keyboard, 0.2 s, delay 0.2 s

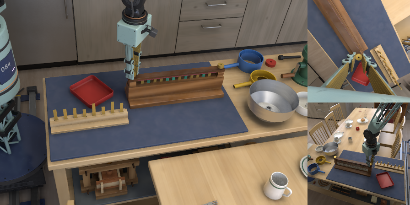R -16 916 1117, 0 100 0, -43 0 -90, 25. Base. Camera 1081, 5 69 72, 100 -8 0

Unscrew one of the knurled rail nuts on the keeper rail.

> z13
